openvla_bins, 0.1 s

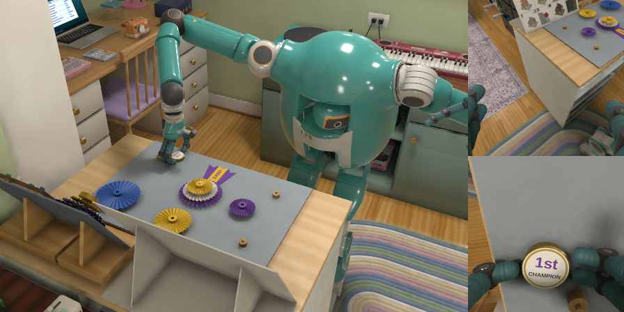R -186 5 1559, 0 82 58, -49 50 -71, 52, tips 0 -35 132, 12 34 133, -12 34 133. L 561 -57 1226, -69 72 7, -41 -46 79, 126, tips 0 75 145, 12 -74 147, -12 -74 147. Base. Camera 1747, 0 -82 -58

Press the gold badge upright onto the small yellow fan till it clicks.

128 128 128 128 128 128 102 128 130 127 128 126 126 128 126 126 128 128 128 128 128 128 255 128 128 128 128 128 128 128 128 128 128 128 128
